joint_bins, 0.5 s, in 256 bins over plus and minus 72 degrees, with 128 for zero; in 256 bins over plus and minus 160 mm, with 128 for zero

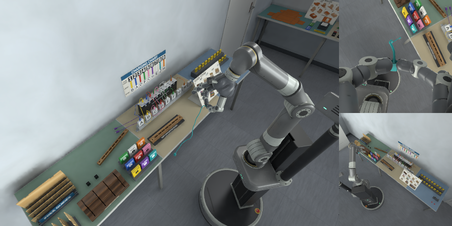R joints 0 -15 -13 72 -36 120 30, 423 -83 765, 45 3 -89, 12 -99 2, 5, tips 0 -17 159, 30 95 176, 0 11 161, -30 95 177. Torso joints 797. Base. Camera 699 496 1442, -11 -64 -76, -99 17 0

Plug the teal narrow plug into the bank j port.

128 128 128 128 128 128 128 0 128 128 128 128 128 128 128 128 128 128 128 128 128 134 128 125
